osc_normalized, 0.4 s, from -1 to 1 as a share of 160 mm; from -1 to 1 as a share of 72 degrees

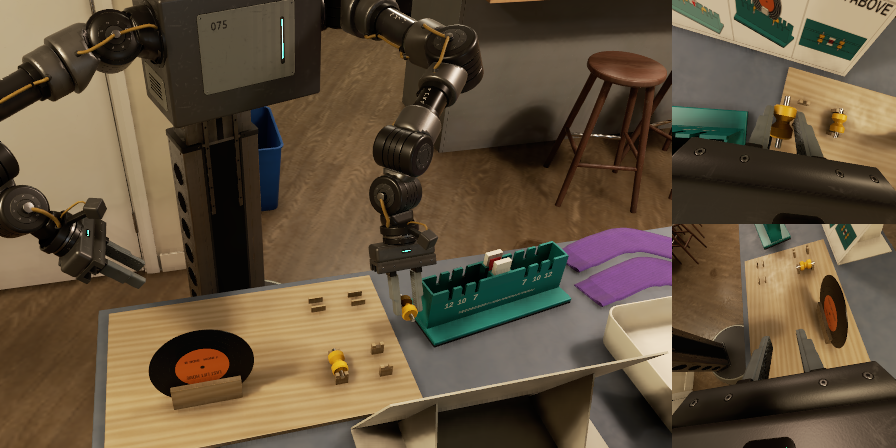R 451 -378 232, 22 67 -71, 95 -31 0, 34. L 670 35 131, 49 -14 -86, -28 -96 0, 29. Base. Camera 1293 -547 956, -66 44 -61, 54 84 3

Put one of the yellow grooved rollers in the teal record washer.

[0.000, 0.000, 0.000, 0.000, 0.000, 0.000, 0.38, -0.078, 0.586, 0.242, 0.003, -0.002, 0.052, 1.00, 0.000, 0.000, 0.000]
